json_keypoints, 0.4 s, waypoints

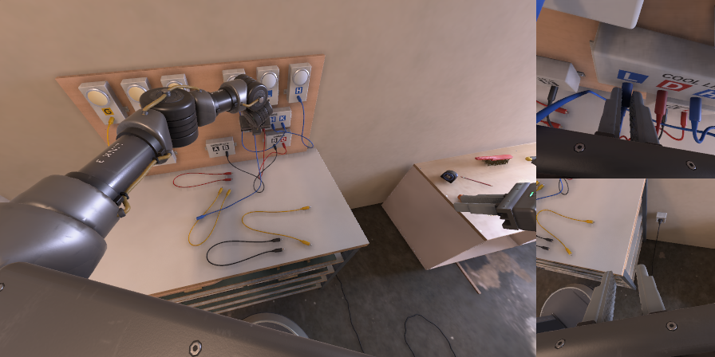R 484 -390 334, 44 48 -76, 74 -67 1, 25. L 793 225 235, 58 27 -77, 42 -91 -1, 11. Base. Head 12 50. Camera 122 15 745, 63 14 -77, 21 -98 0
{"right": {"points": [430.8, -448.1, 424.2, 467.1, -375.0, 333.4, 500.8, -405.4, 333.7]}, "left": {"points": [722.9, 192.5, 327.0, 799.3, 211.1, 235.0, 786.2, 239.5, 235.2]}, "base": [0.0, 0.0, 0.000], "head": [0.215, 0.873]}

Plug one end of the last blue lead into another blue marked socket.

{"right": {"points": [433.5, -447.5, 423.4, 469.5, -374.4, 332.5, 503.2, -404.8, 332.7]}, "left": {"points": [737.2, 200.1, 325.2, 811.9, 224.0, 233.8, 803.4, 242.3, 233.9]}}
